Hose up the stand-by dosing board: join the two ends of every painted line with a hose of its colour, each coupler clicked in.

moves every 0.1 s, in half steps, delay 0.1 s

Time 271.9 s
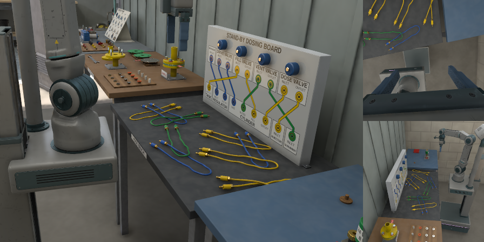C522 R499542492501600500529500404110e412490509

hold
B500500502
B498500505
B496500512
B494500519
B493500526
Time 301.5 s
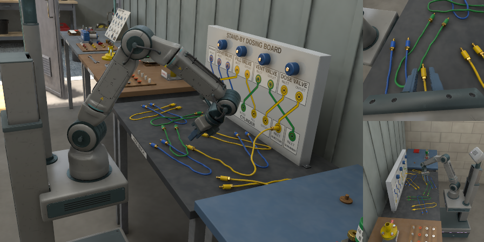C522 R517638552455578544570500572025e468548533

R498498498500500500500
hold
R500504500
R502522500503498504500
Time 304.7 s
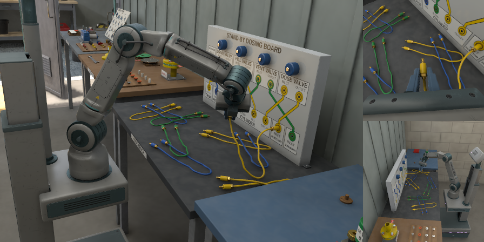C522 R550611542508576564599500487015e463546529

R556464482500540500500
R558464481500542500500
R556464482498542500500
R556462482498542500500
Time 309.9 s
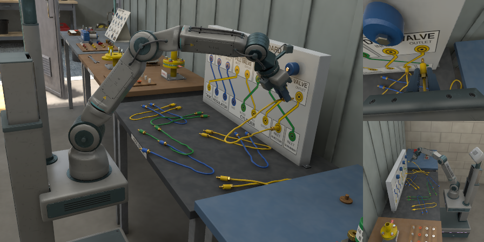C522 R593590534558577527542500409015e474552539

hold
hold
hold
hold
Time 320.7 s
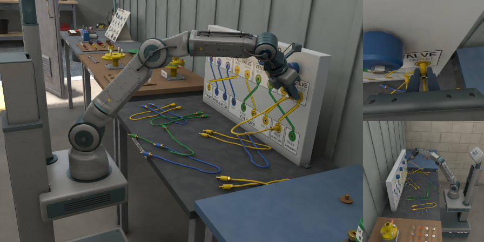C522 R602589538560575527541500409015e481557540

hold
hold
hold
hold
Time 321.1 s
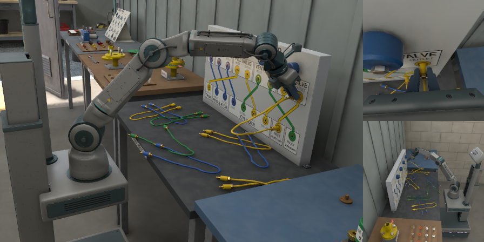C522 R602589538560575527541500409015e481557540

hold
hold
hold
hold
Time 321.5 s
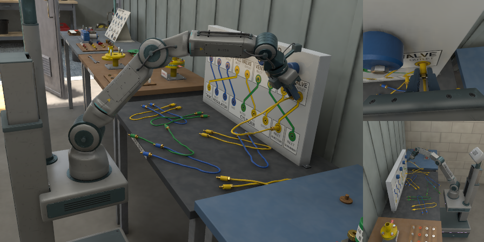C522 R602589538560575527541500409015e481557540

hold
hold
hold
hold
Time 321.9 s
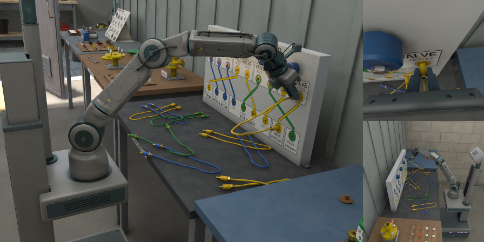C522 R602589538560575527541500409015e481557540

R500502500500500500510
R497502496500500500505
R475506488498500502500
R456506480499498504500
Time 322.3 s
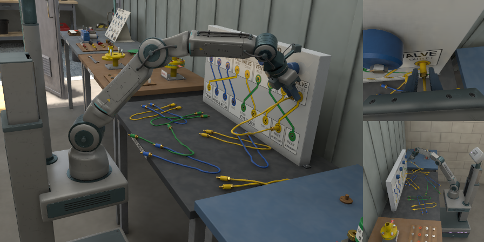C522 R601590537560576527541500409020e480556539

R460506483
R484508491
hold
hold
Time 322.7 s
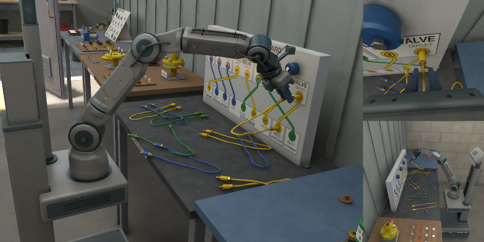C522 R596591535558576527542500409020e476553539

R500500500498500500479
hold
hold
hold
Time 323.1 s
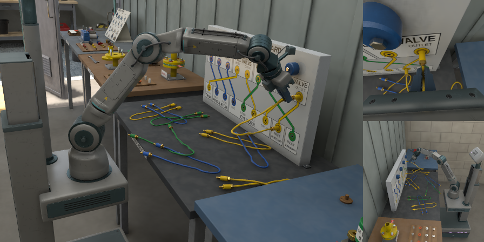C522 R596591535558577527542500409004e476553539

R502500502
R511500504502500498500
R520500510503500495500
R529500515505500493500
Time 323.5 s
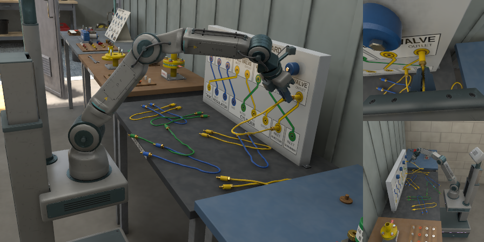C522 R596591535559576527542500409005e476553539

R536500518504502491500
R537500522
R532500520
R512502510499500496500
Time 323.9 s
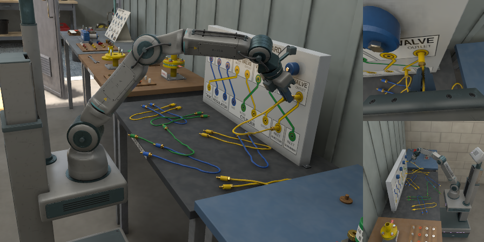C522 R597591535559576528542501409005e478554538

R494502501498500500500
R492502501
R500500502
hold
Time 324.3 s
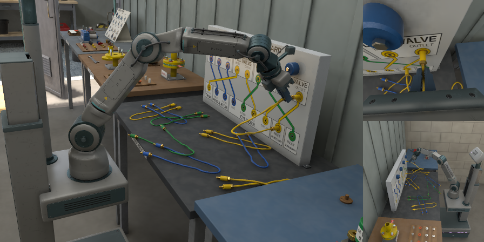C522 R596591536559577527542500409004e476553539

R504500499500500500500
hold
hold
hold
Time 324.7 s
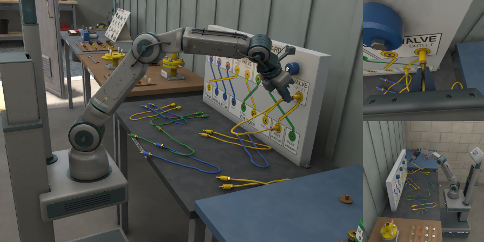C522 R596591536558577527542500409004e476553539

hold
hold
hold
hold
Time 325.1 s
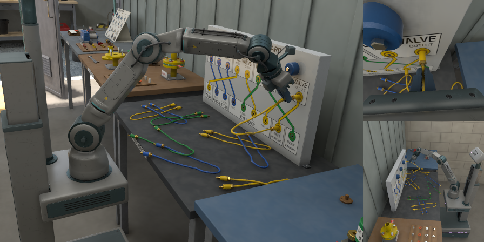C522 R596591536558577527542500409004e476553539

hold
hold
hold
hold
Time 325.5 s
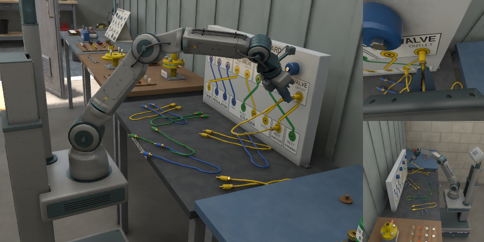C522 R596591536558577527542500409004e476553539

hold
hold
hold
hold
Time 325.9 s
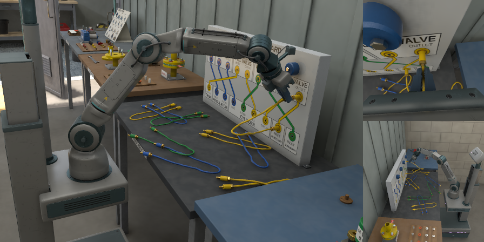C522 R596591536558577527542500409004e476553539

hold
hold
hold
hold
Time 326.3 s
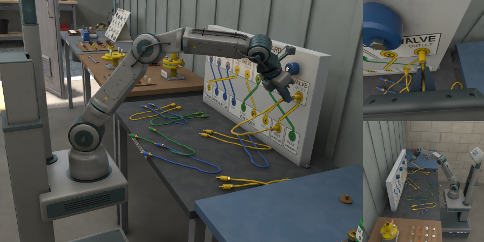C522 R596591536558577527542500409004e476553539

hold
hold
hold
hold
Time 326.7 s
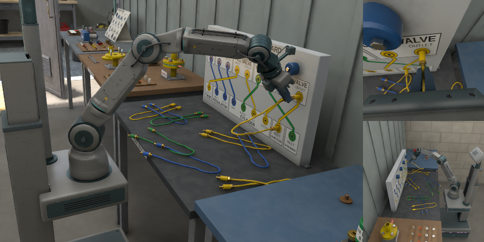C522 R596591536558577527542500409004e476553539

hold
hold
hold
hold
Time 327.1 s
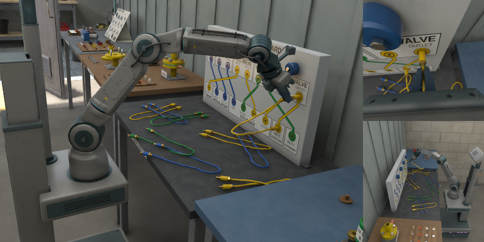C522 R596591536558577527542500409004e476553539

hold
hold
hold
hold
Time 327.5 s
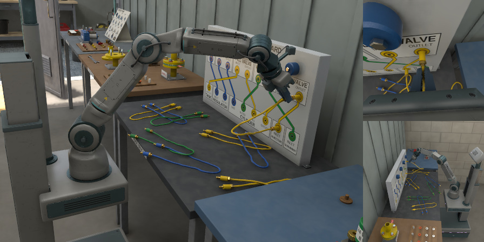C522 R596591536558577527542500409004e476553539

hold
hold
hold
hold
